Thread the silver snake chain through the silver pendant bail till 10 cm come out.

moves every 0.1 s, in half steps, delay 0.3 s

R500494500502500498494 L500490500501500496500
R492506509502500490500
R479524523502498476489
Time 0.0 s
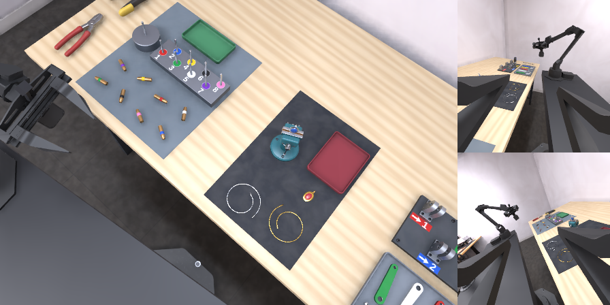C568 R563623227438507578577520560066 L441624306590508456456509411066

R463546546501494449500
R453562566502488423491
R453568579502482405500
R458566582503476397492
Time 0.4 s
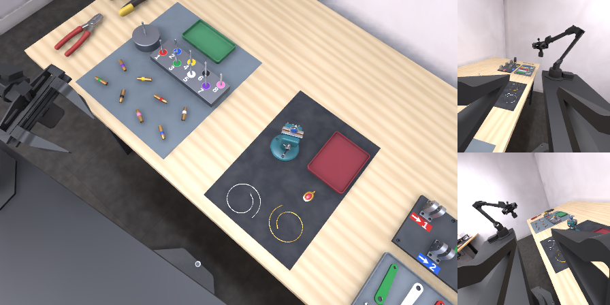C568 R561625229438511578578514560049 L441624306590508456456509411066

R465560581501468396500
R465554579498462400491
R463552579494454403500
R461550580493448405492
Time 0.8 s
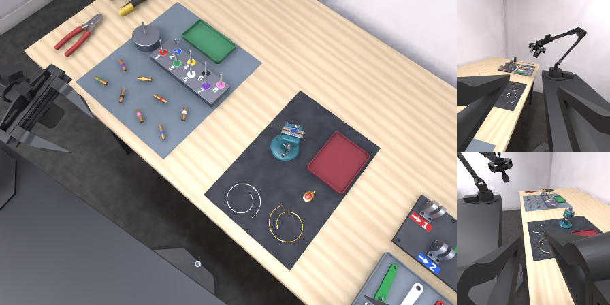C568 R553638241443542570569477569032 L441624306590508456456509411066

R458550584491440409500
R456550585490434413497
R447552590485428418500
R436554592480422423500
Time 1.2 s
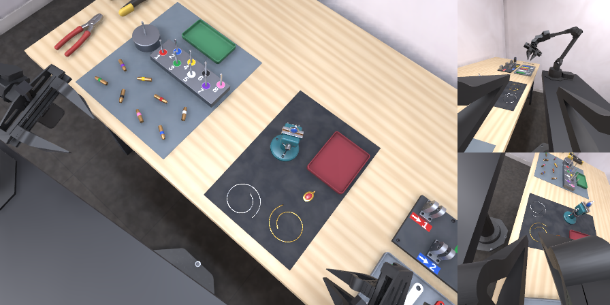C568 R546648252457573553529455585015 L441624306590508456456509411066

R427560596474420430500
R420568599469418435500
R427580598470426445500
R434590591473440458500
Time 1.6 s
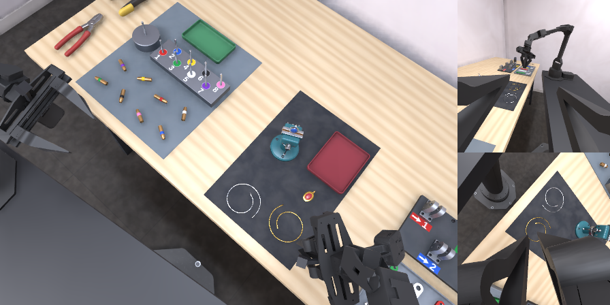C568 R537659266478593529473466590012 L441624306590508456456509411066

R454592573482462474500
R474590550
R490570531499494496500
R498546522
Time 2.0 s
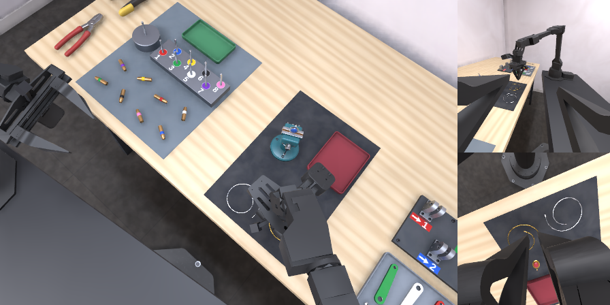C568 R525674280499600506433495574012 L441624306590508456456509411066

R499522516
hold
hold
R500494508
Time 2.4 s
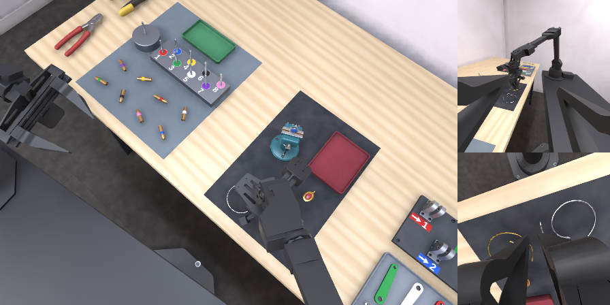C568 R523687283502600502430500571012 L441624306590508456456509411066

hold
R500496508
R498500510506504501500
R498504512508506501500
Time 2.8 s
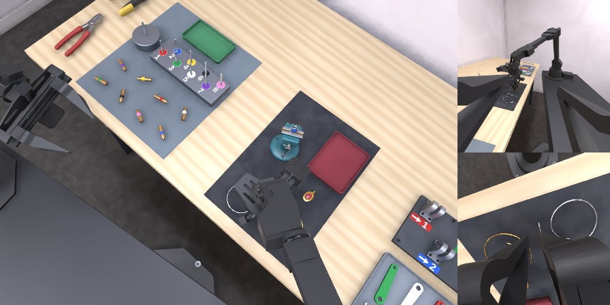C568 R523688284502600502430500571012 L441624306590508456456509411066

R497510514510510502500
R497510514
R497508518508504501500
R495502515
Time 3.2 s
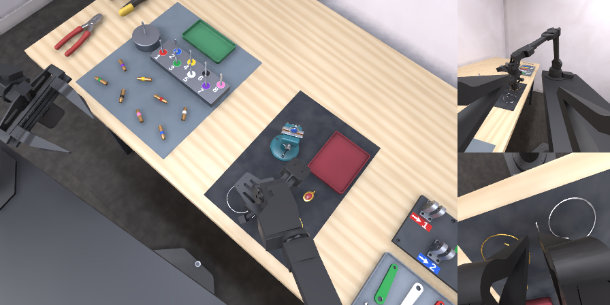C568 R523689285502600504432498573012 L441624306590508456456509411066

R495498513
R496494511
hold
hold
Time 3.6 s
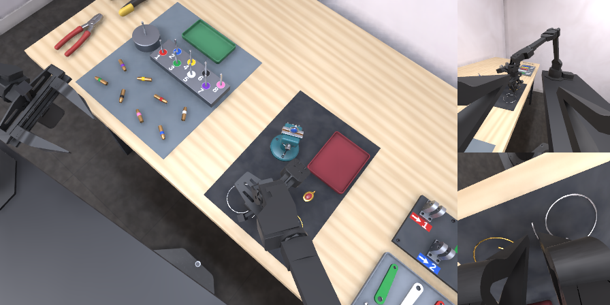C568 R523691286501600506433496575012 L441624306590508456456509411066

hold
hold
hold
hold
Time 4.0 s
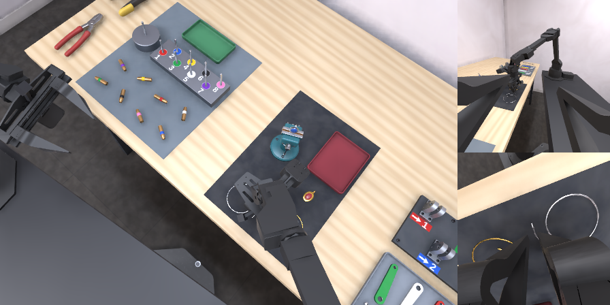C568 R523692286501600506434496575012 L441624306590508456456509411066

hold
hold
R494492511
R492496511
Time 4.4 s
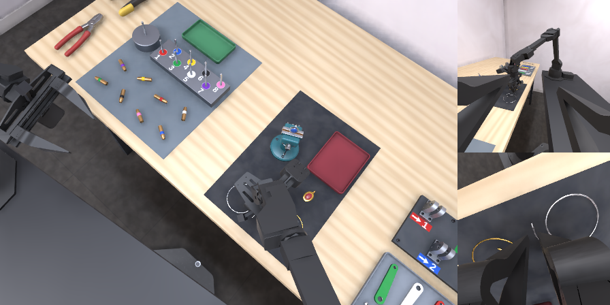C568 R523692286501600506434496575012 L441624306590508456456509411066

R490498510
R492496511
hold
hold
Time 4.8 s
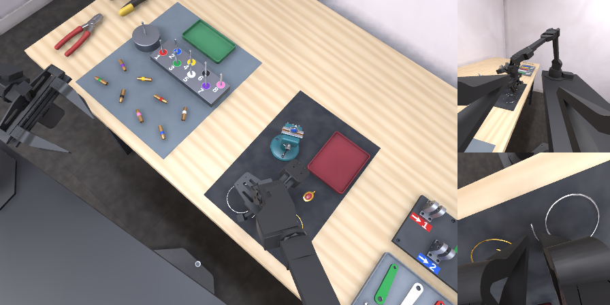C568 R522692286501600506434496575012 L441624306590508456456509411066

hold
hold
hold
hold
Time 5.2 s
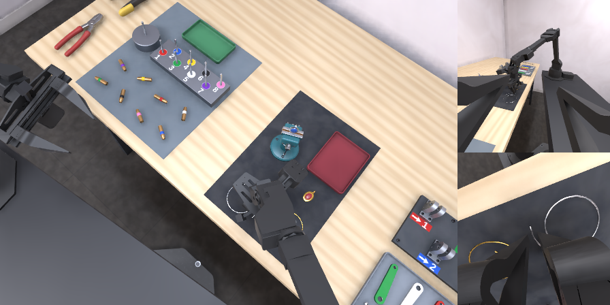C568 R522693286501600506434496575012 L441624306590508456456509411066

hold
hold
R498494510502500500500
R498496510
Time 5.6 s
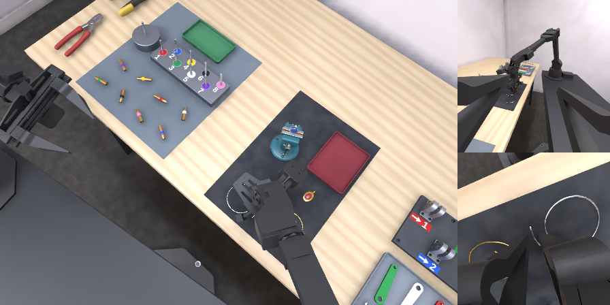C568 R522693286501600506434496575012 L441624306590508456456509411066

R498498510500500498500
R500496510
hold
hold
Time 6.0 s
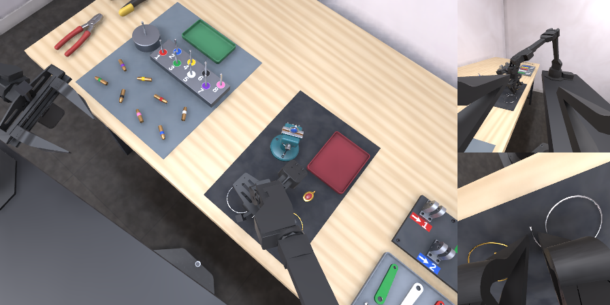C568 R522694286502600506434497575013 L441624306590508456456509411066

R500496510502500500497
hold
hold
R500496508502500500497
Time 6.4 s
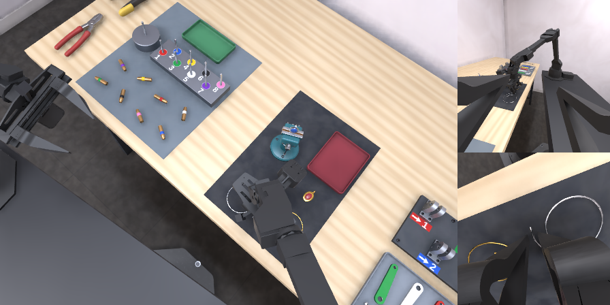C568 R522694286502600505434498575013 L441624306590508456456509411066

hold
R500496508502500500497
hold
hold
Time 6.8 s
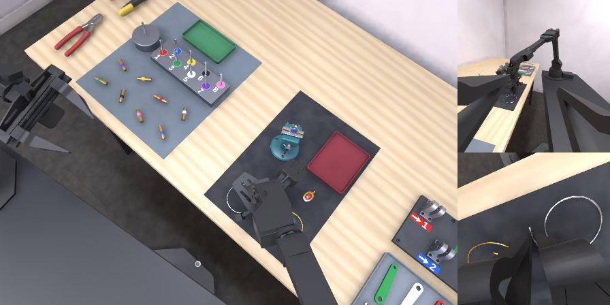C568 R522694287502600505433498575005 L441624306590508456456509411066

hold
hold
hold
hold
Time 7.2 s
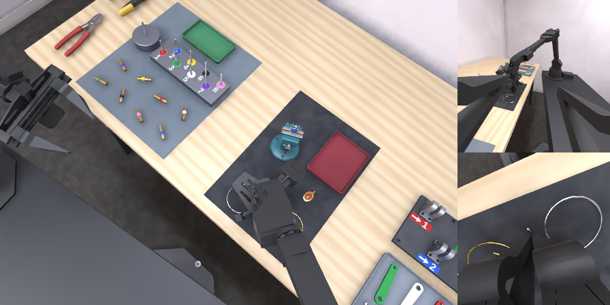C568 R522694287502600505433498575000 L441624306590508456456509411066

hold
hold
hold
hold
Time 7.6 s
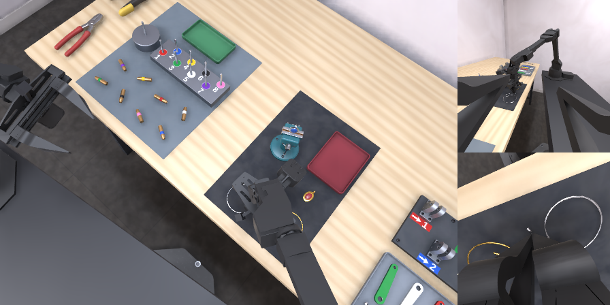C568 R522694287502600505433498575000 L441624306590508456456509411066

hold
hold
hold
hold
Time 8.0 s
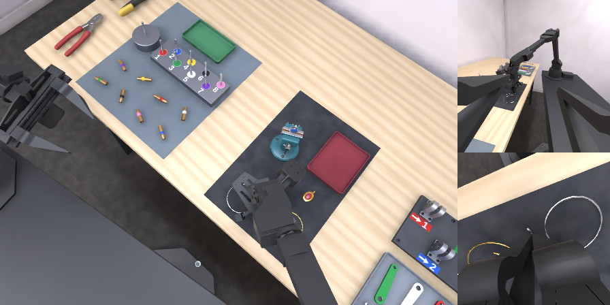C568 R522694287502600505433498575000 L441624306590508456456509411066

hold
hold
hold
hold
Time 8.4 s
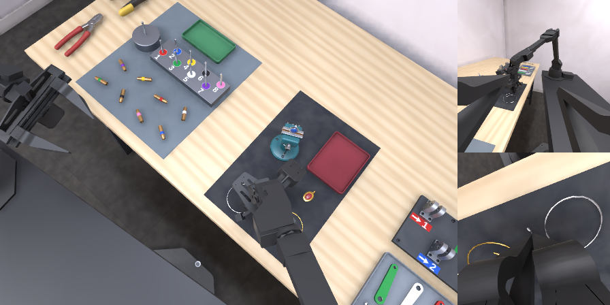C568 R522694287502600505433498575000 L441624306590508456456509411066

hold
hold
hold
hold
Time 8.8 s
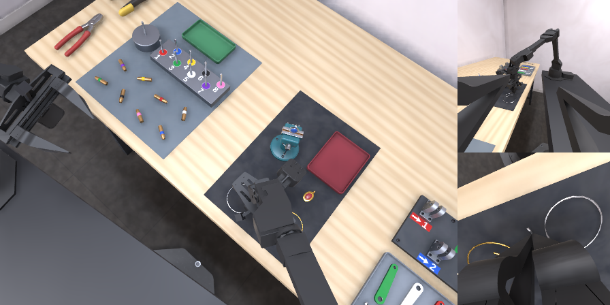C568 R522694287502600505433498575000 L441624306590508456456509411066

hold
hold
hold
hold
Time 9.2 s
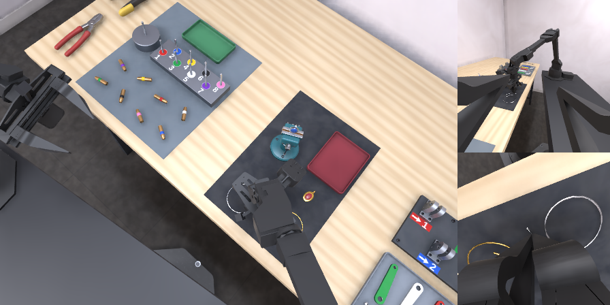C568 R522694287502600505433498574000 L441624306590508456456509411066

hold
hold
hold
hold
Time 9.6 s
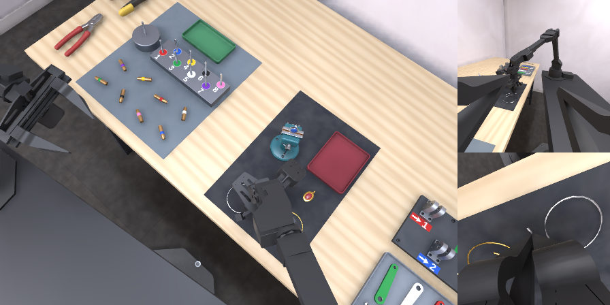C568 R522694287502600505433498574000 L441624306590508456456509411066

hold
hold
hold
hold
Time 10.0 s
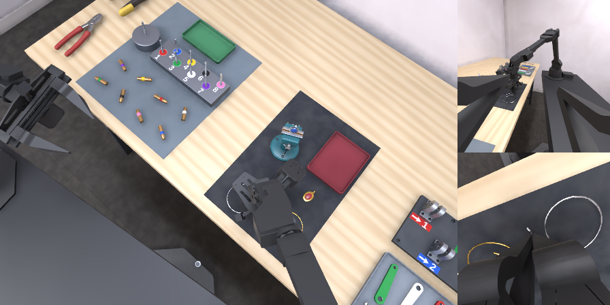C568 R522694287502600505433498574000 L441624306590508456456509411066

hold
hold
R500496508502500500512
hold
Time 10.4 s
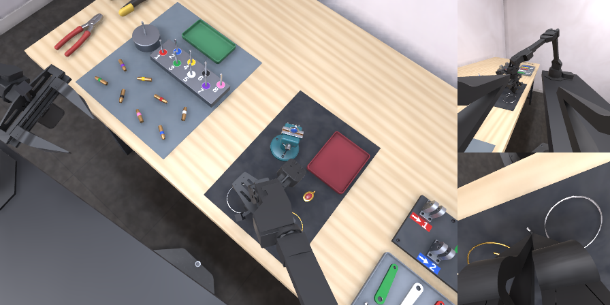C568 R522694287502600505433498574000 L441624306590508456456509411066

hold
hold
hold
hold
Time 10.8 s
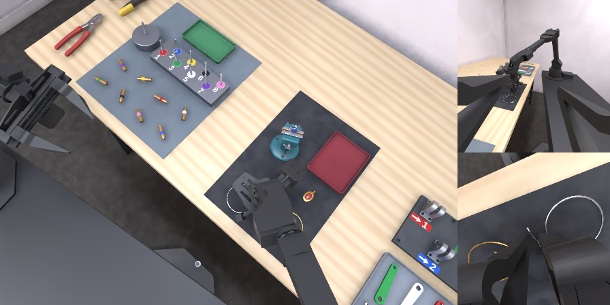C568 R522694286502600504433498574011 L441624306590508456456509411066

hold
hold
hold
R501482504506500501500
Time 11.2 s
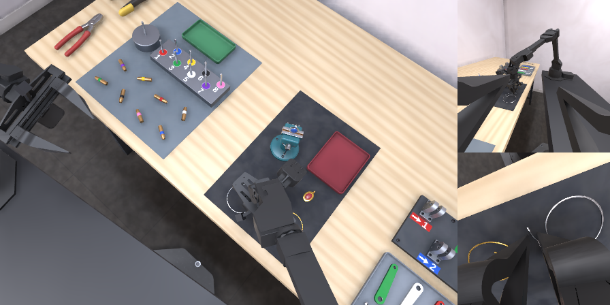C568 R522694286502600504433498574011 L441624306590508456456509411066

R502470500506496501500
R502464500508482501500
R502458500510466502500
R499458506510458502500
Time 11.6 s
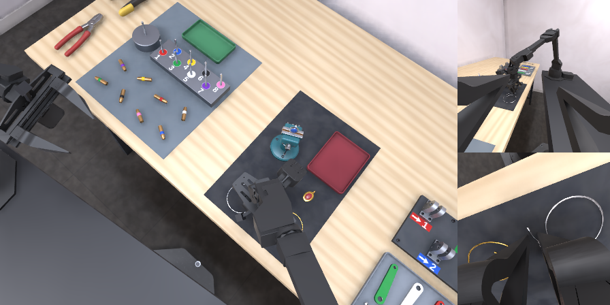C568 R522694286502600504433498574012 L441624306590508456456509411066

R498464512509460504500
R495478513507472503500
R497488516
R497490516506496501500
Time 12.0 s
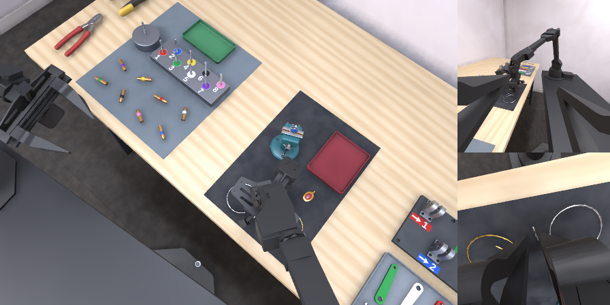C568 R522692285502600505420498560012 L441624306590508456456509411066

hold
hold
hold
R498488512
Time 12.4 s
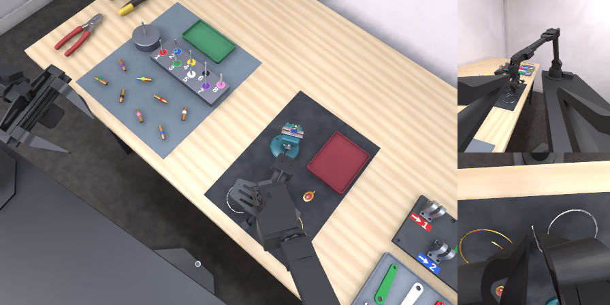C568 R522693286500600506415497553012 L441624306590508456456509411066

hold
hold
hold
hold
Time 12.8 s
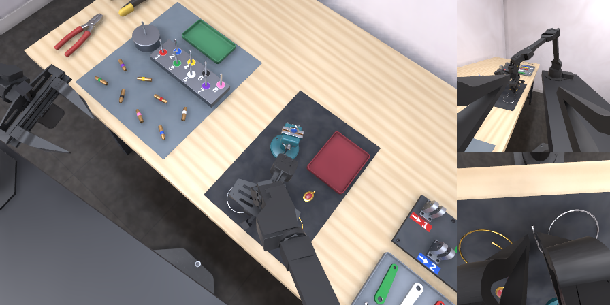C568 R522693286500600506415497553012 L441624306590508456456509411066

R497488514
R497490514504500501500
hold
R495488513
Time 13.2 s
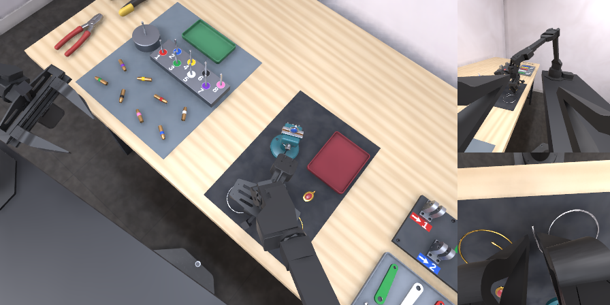C568 R522693286500600506415497553012 L441624306590508456456509411066

R495490513502500502500
R496492511
R496494511
R498494510502500500500
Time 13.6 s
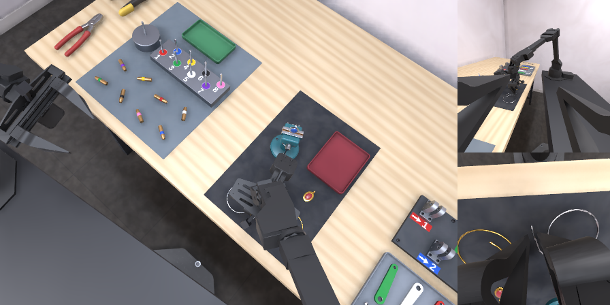C568 R522693286500600506415497553012 L441624306590508456456509411066

hold
hold
hold
hold
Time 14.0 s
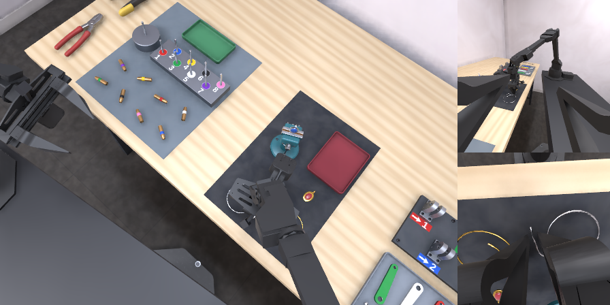C568 R521694286500600505415498553012 L441624306590508456456509411066

hold
hold
hold
R498492512504500501497
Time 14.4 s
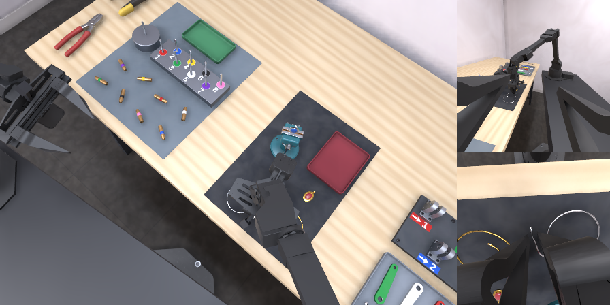C568 R521694286500600505415498553012 L441624306590508456456509411066

hold
R496490511504500501497
hold
R493490513504500503497
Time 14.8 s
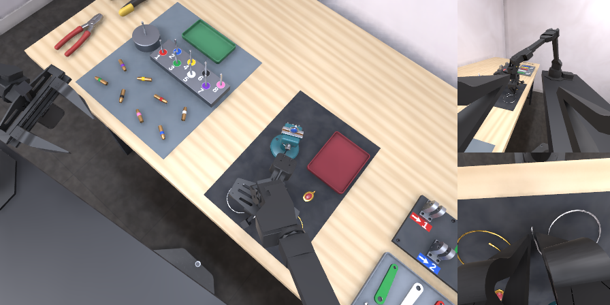C568 R522694286500600505415498553009 L441624306590508456456509411066

hold
hold
hold
hold
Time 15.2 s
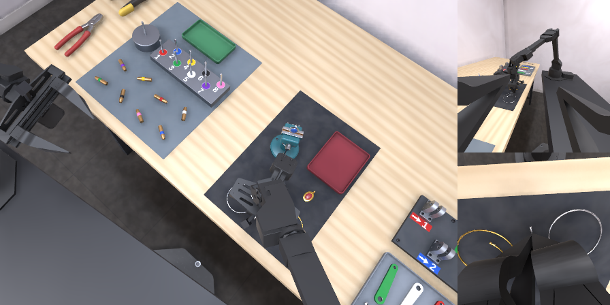C568 R522694286500600504415498553000 L441624306590508456456509411066

hold
hold
R497474506506500501500
R498456498
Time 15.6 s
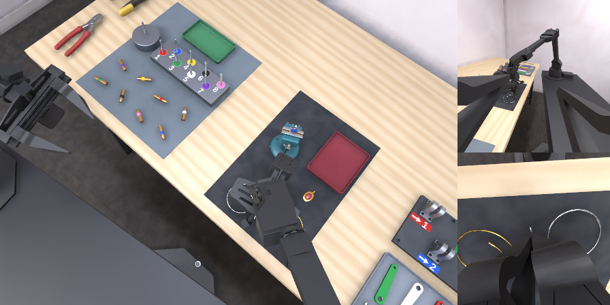C568 R522694286500600504415498553000 L441624306590508456456509411066

R500434490
R499412482
R497406481508498501500
R498414479
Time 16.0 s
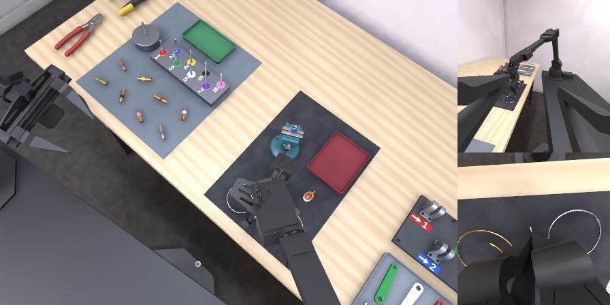C568 R522693286500600504415498553000 L441624306590508456456509411066

R499434486
hold
hold
hold
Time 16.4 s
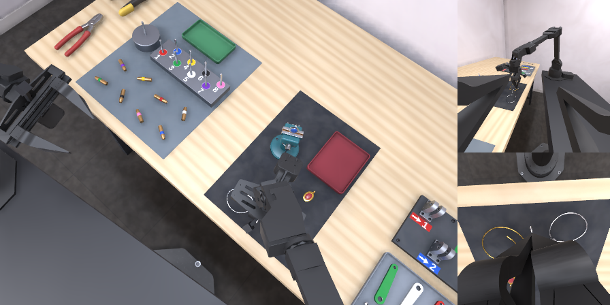C568 R522683282500600504415498552000 L441624306590508456456509411066

hold
hold
hold
hold
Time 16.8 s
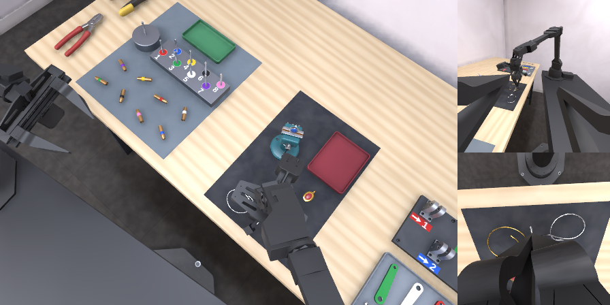C568 R522682281500600504415498552000 L441624306590508456456509411066

hold
hold
R502456511508500501500 L512496502513502498500
R507438520510502502500 L522506504526506501494
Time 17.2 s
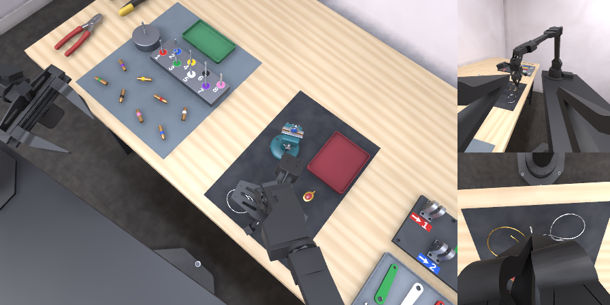C568 R522682281500600504415498552000 L441624306590508456456509411066

R517410530512504502500 L537522507551514501500
R529386540516512503500 L547534509573522499490
R549380554524530504500 L552544516590528498500
R567390565531548508500 L555546522598532496495
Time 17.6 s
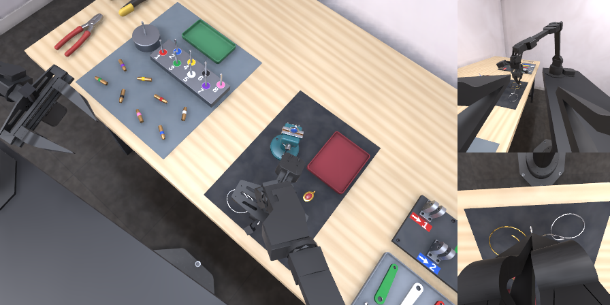C568 R523680281500600504415498553000 L443626306589513455454515413060

R580410570536566513500 L557546531601536494500
R589430570539576518500 L560542536601540492495
R590438572542582524500 L564538538600542490500
R588442571544584528500 L568532541598542488495
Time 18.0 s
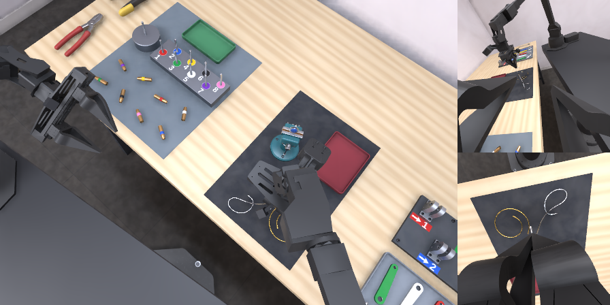C568 R530668288500599511426492567000 L450635308581535454442553438049

R587454569541584532500 L573526544598544488500
R582468570538582534500 L577522547598546486495
R573466575536576535500 L583518548596548485500
R564466583534568537500 L588514549597550484495
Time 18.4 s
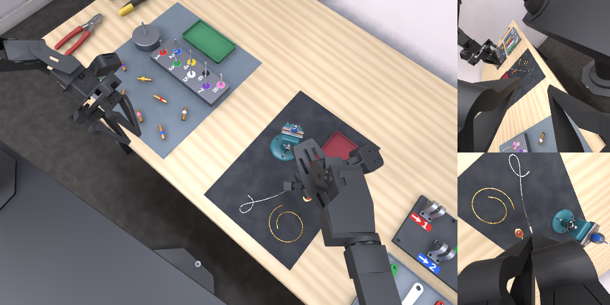C568 R545664299498595530467471590000 L460643314573556461436576490039

R545472594529552532500 L595510548595550483500
R524472600524538525500 L599506547595550483500
R495478595 L604500544595550483500
R468482584 L610492541595552483500
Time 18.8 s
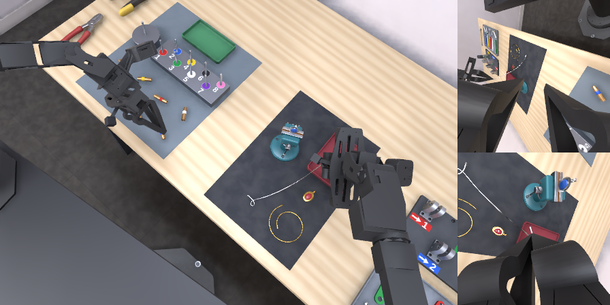C568 R557661310497588547514453587000 L472649321568569475447570548029

R454484563 L615486538595552483500
R448484541 L620480535593552481500
R456482526 L625476526593552481500
R470480517 L631472516593552481500
